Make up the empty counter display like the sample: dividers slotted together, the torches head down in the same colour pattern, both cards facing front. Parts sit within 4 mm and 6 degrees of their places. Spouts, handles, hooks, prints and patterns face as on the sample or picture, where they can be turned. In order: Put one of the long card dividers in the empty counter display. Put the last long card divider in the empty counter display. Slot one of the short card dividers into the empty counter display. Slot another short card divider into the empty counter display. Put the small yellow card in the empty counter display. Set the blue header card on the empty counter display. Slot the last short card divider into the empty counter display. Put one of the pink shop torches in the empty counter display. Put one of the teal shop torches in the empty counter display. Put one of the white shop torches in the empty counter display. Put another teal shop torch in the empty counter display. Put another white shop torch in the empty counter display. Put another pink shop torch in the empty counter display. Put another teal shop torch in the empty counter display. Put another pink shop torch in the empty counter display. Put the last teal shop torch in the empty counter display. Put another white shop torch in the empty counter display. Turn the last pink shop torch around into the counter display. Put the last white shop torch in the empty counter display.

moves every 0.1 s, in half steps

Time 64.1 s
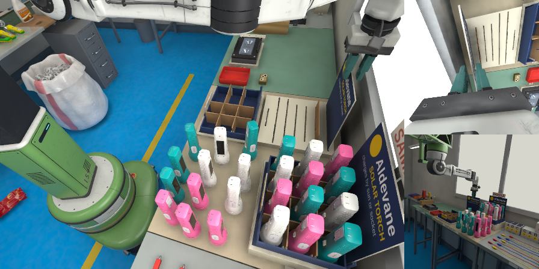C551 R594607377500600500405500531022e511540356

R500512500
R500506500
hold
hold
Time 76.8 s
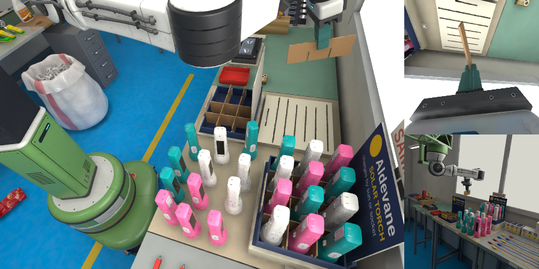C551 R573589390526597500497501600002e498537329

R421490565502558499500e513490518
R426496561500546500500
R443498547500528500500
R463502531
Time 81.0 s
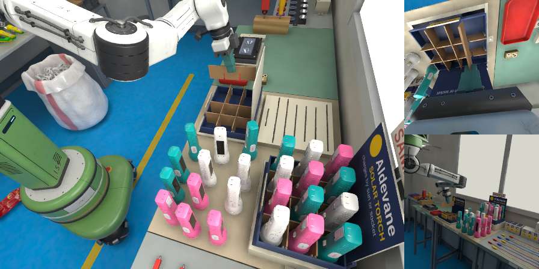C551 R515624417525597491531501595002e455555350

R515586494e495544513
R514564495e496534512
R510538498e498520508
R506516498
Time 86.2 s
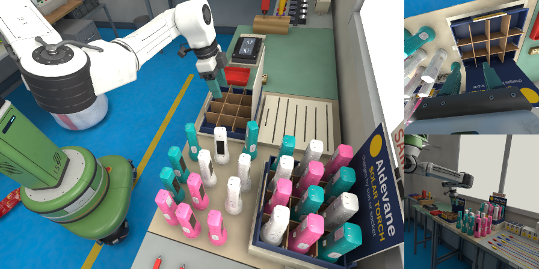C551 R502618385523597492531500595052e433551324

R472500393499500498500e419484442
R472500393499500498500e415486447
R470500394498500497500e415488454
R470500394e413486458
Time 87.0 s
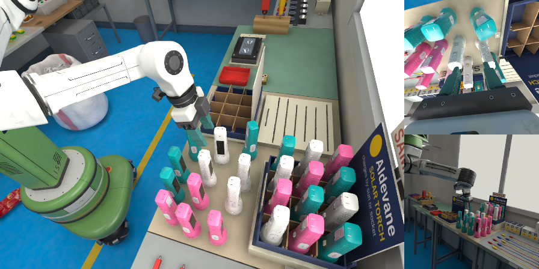C551 R490618339528596491531500595052e398546307

R470500394e432486486
R472498400499500498500e440488491
R475500411e452490494
R482500435e471488496
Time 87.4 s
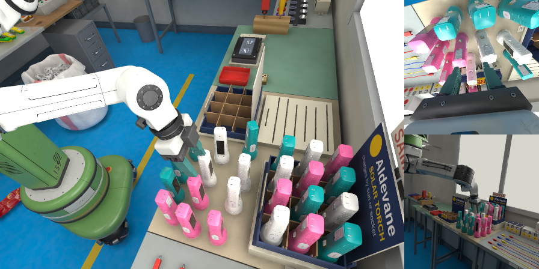C551 R484618318529595491531500595052e385543304

R490500461
R496500483
hold
hold
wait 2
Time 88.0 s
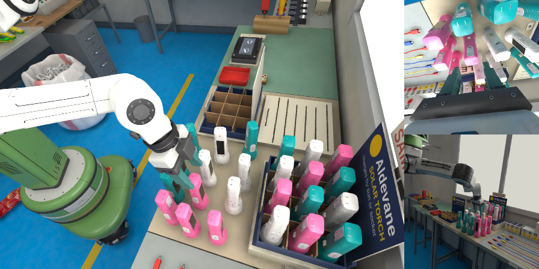C551 R483618313529595491531500595052e383542304

hold
R499498503
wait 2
R500500500
hold
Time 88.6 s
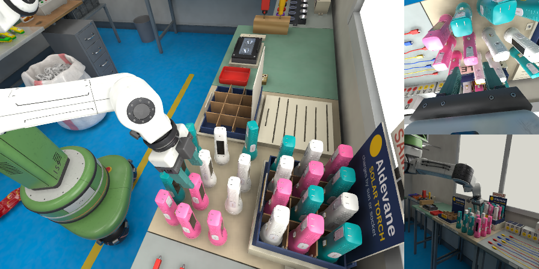C551 R483618313529595491531500595052e383542304

R500510500500502500500
R503522501
R503538501500504500500
R501552502
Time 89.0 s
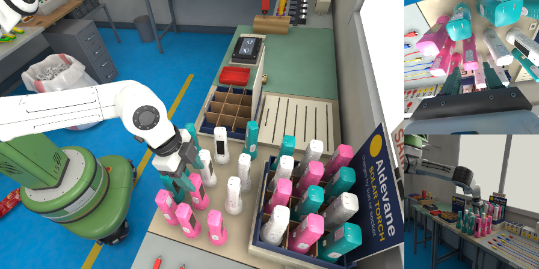C551 R483624313529595490533500594052e384546305

R500548500
R500534500499502498460
R499518498499502498460
R497510499500500500460
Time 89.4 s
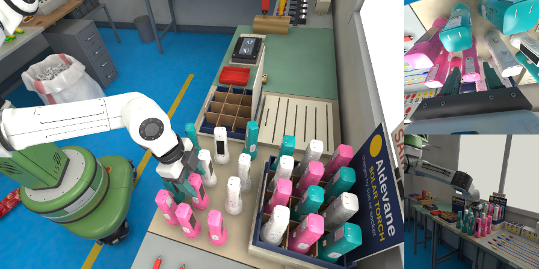C551 R483630313529595489534500594052e384552305

R500504500
Re504494499
R500500500500500500460
R500498500500500500490
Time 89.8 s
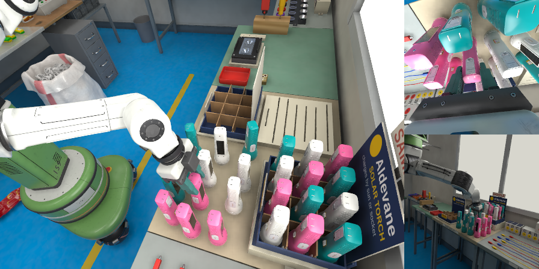C551 R483631313529595490533500594038e385552305

R500498500500500500490
R500498500500500500490
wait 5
R500484500
R500466500
R500436500
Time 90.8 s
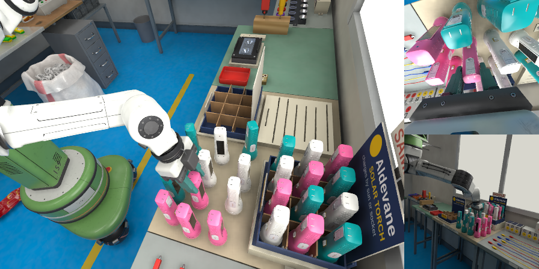C551 R483628313529595490533500594038e384550305

R498412501e490440492
R498392501e493426493
R501388502e494424495
R503388508e497428499
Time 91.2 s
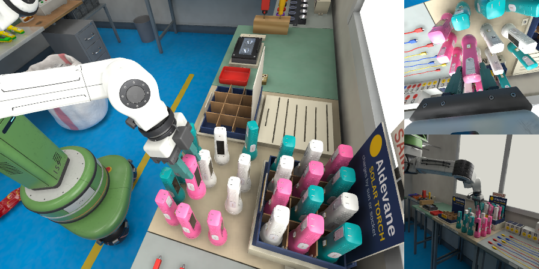C551 R483610313529595490534500594038e383536304

R507390517e504432502
R515400536e516436506
R524414556e533444509
R532440578500498500500e548462510
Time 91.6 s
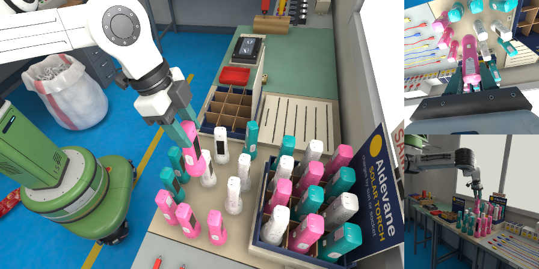C551 R486586320529595490534500594038e386522305

R539464592e565474513
R542490600e573488515
R543502604e581498519
R543510604e584502522
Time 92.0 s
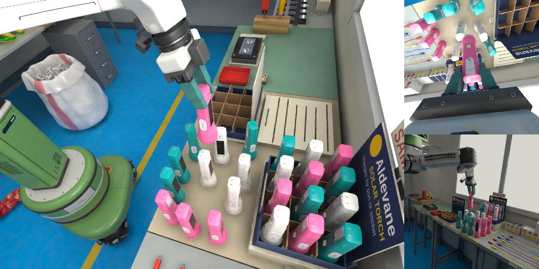C551 R495582341529595490533500594038e401519308

R545514603e587506527
R542516602e589510533
R542516602500498500500e588510539
R542514602e587510545
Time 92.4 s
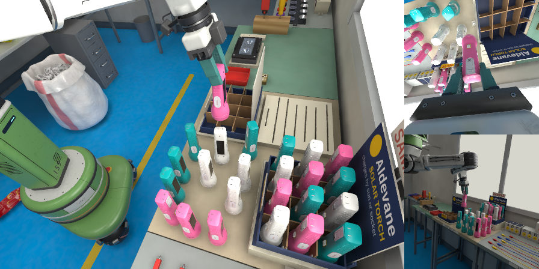C551 R504585363529595490532500595038e420520315

R545514603e586510550
R543514601e587514559
R542514602e583514564
R542514602e579514569
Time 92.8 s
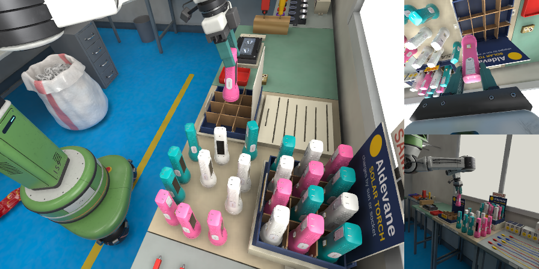C551 R513588385529595490532500595038e439523328

R542516602e576516574
R543520601502498499500e570520576
R546528597e564520582
R549542588
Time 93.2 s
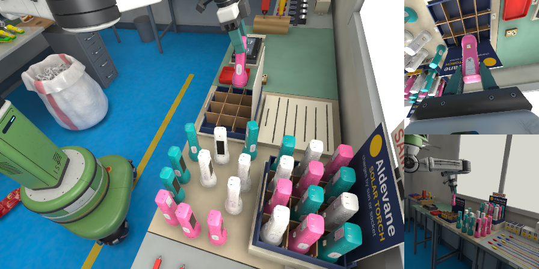C551 R523593406529595491531500595038e454526344

R550558575
R546570553
R540578530
R530564511e512538528
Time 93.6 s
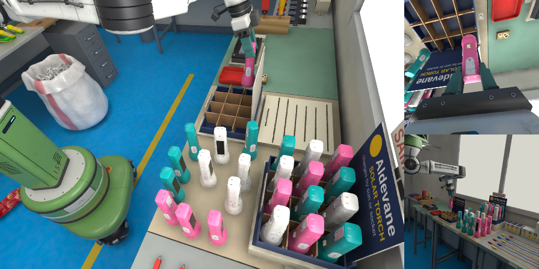C551 R532608419529595491532500595038e462537358

R517542500e505522514
R508518497e499508503
hold
hold
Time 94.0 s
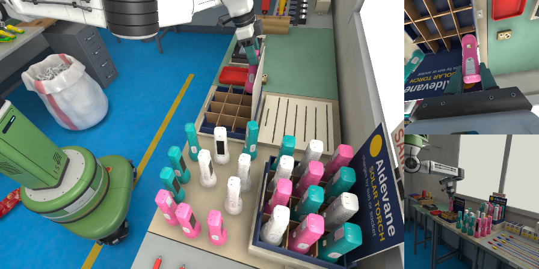C551 R535613419529595491531500595038e463540360

hold
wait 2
R501498497
hold
R499498498
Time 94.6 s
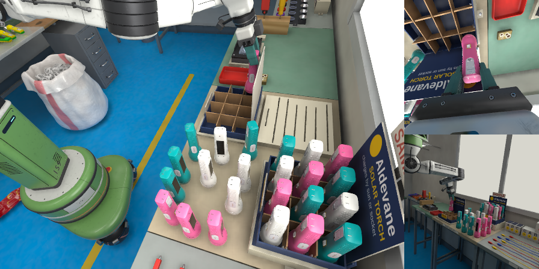C551 R535613419529595491531500595038e463540360

hold
hold
R503504501
R503510501
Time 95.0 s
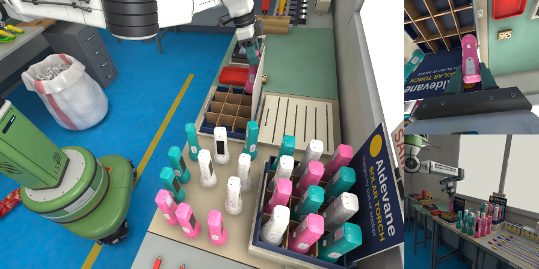C551 R535614419529595491531500595038e463540360

R501518502
R500524500
R499532498
R496538498
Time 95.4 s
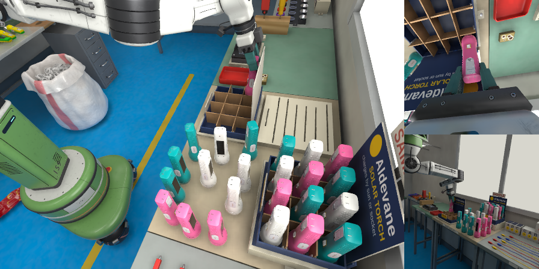C551 R535620419529595491531500595038e463544361

R497542499e502520506
R500542500
R500534500
R500524500
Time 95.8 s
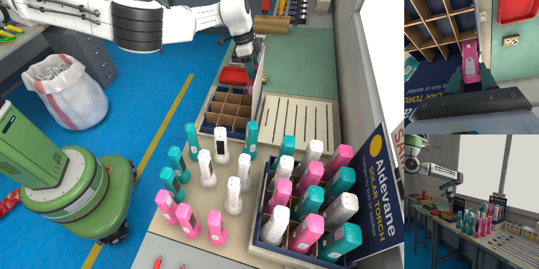C551 R535628418529595491531500595038e463548362

R500516500
R500510500
R498504501
hold
hold
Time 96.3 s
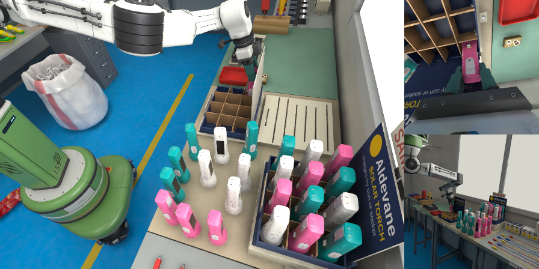C551 R535630419529595491531500595038e463550363

R500500500
R500500500500500500513
hold
hold
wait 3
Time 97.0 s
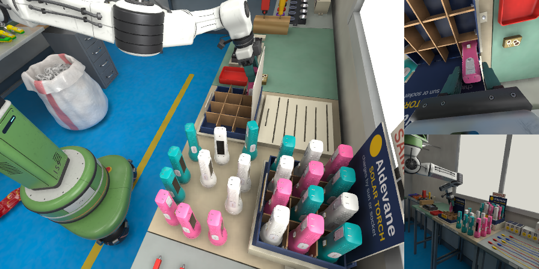C551 R535630419529595491531500595051e463550363

R498496501
R496484501
R490468502
R481442504e497462482
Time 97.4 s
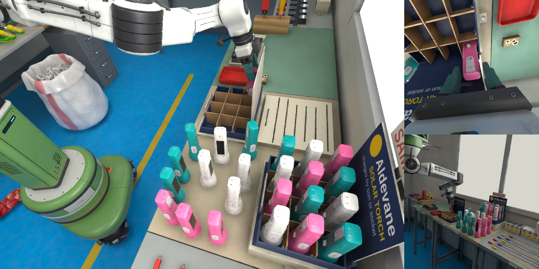C551 R534627419529595491531500595051e463549362

R470420502500498500500e497446475
R456420482499496498500e485446454
R441438461500492500500e467456431
R434466436498488501500
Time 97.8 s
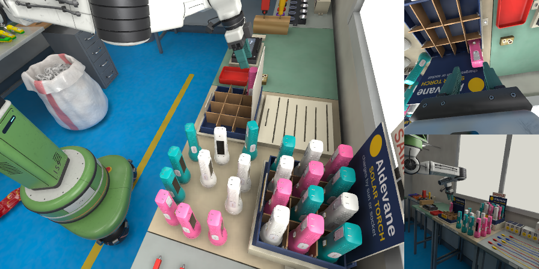C551 R527613417530595491529500596051e459538352

R433492420498484501500
R430512412501484502500
R431512411501484502500
R431512411501484502500e421490418
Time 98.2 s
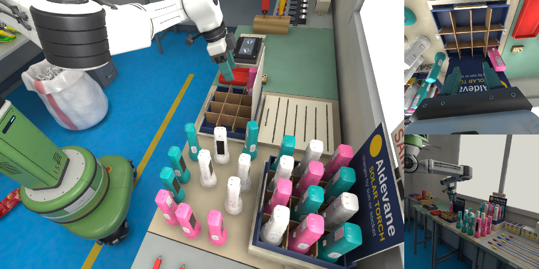C551 R511612398531595495517500599051e444537332

R432512413498484501500e417484426
R431512411498484501500e411486431
R432514413500484500500e403492433
R432514413500484500500e399490441
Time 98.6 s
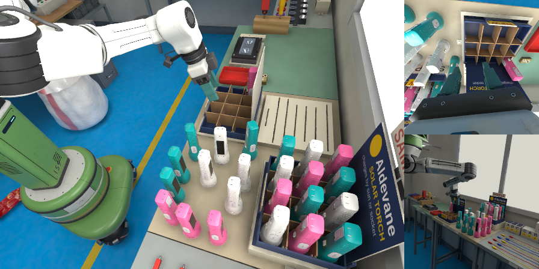C551 R496615379531595499505500600051e425534317

R432512413500486500500e397482450
R435510416500488500500e399484460
R439510423499492503500e410484468
R457508442499496503500e436488481
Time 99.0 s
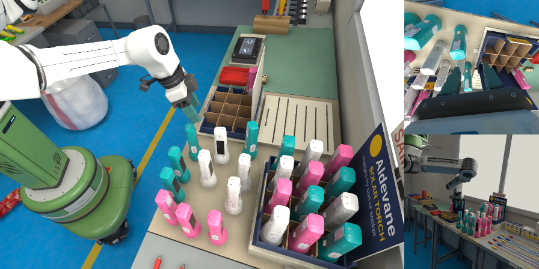C551 R482617361531595501496500600051e404531307

R472506463500498500500e456494489
R486504483
hold
hold
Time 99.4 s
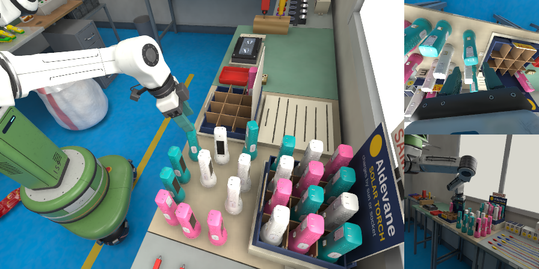C551 R479618356531595502495500600051e397531306

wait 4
R501500502
hold
R500500500
hold
hold
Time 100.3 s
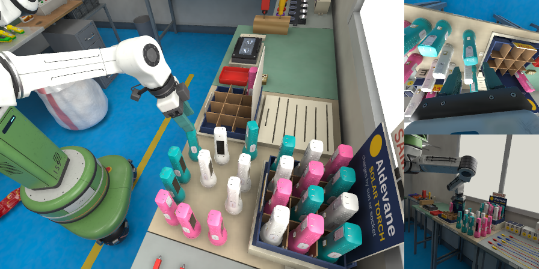C551 R479618357531595502495500600051e398531306

R500512500
R501526502
R501544502
R500552500
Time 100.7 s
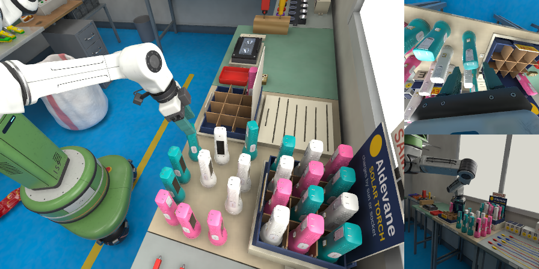C551 R479623357531595502495500600051e398536306

R500546500
R500528500500500500460
R500516500500500500460
R500508500500500500460
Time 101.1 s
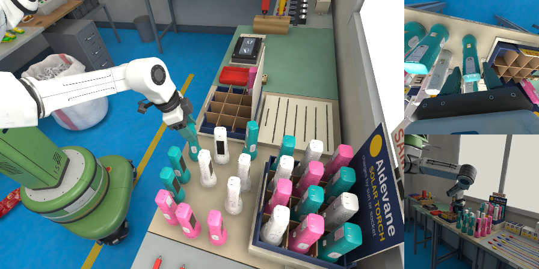C551 R479631357531595502495500600051e399542306

hold
R500500500500500500460
R500498500500500500490
R500498500500500500490
R500498500500500500490
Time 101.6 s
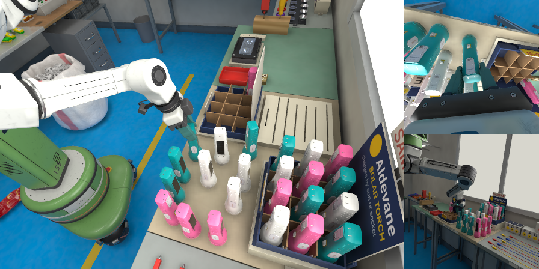C551 R479631357531595502495500600038e399543306

Re503494501
hold
hold
hold
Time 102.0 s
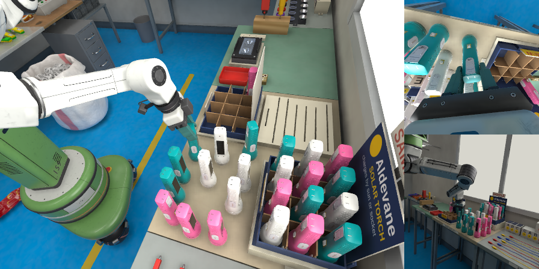C551 R479631357531595502495500600038e399542306

hold
R499486503
R502470503
R511444509500502500500
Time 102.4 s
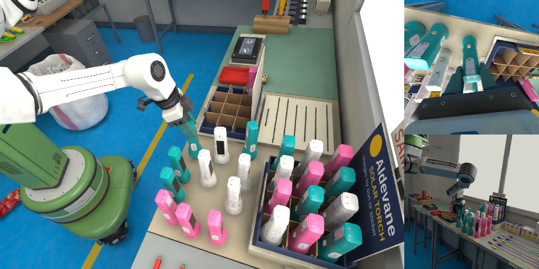C551 R480627357531595502495500600038e399540306

R521426520500506500500e525444505
R538424537500510500500e549448515
R555436552500514500500e574468526
R569456564500516500500e594484537
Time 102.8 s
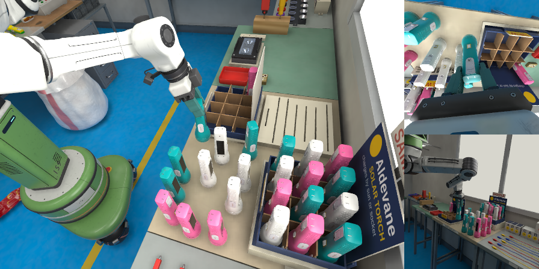C551 R487614364531595500502500600038e409530309

R574472568499518498500
R576490571500518500500
R576496571500518500500
R577498573500516500500e592514563
